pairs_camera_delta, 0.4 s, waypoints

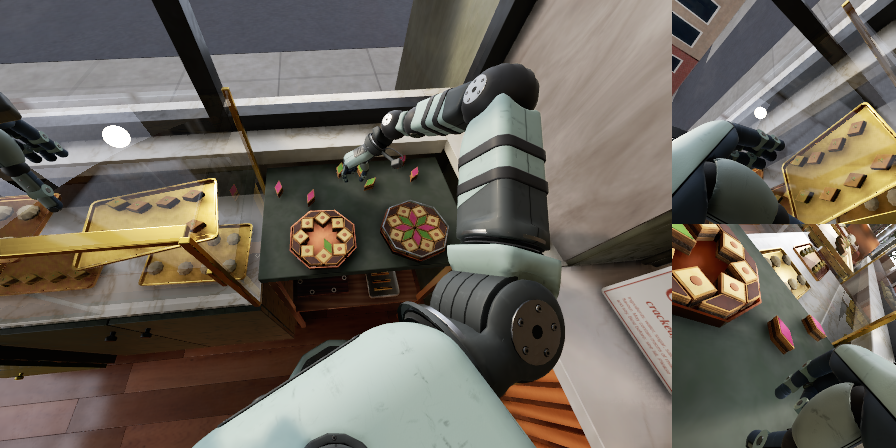R 55 -140 751, 0 54 84, -100 7 -5, 21, tips 12 16 105, 12 62 106, 6 36 62, -8 34 55. L -352 -60 300, 0 53 85, 50 74 -46, 81, tips 13 10 103, 18 -89 104, 3 -89 105, -11 -90 102. Base. Head -30 58. Camera 616, 0 -53 -85

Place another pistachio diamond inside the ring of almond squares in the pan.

R: position x=+32 y=-59 z=+56 rotation rx=+1.3 ry=+5.5 rz=+8.0 grip=+1 thumb thumb_x=+0 thumb_y=+0 thumb_z=+0 index index_x=+0 index_y=+0 index_z=+0 middle middle_x=+0 middle_y=+0 middle_z=-1 ring ring_x=+0 ring_y=+0 ring_z=-1 | L: position x=+0 y=-1 z=+0 | base forward=+0 left=+0 turn_left=+0.0
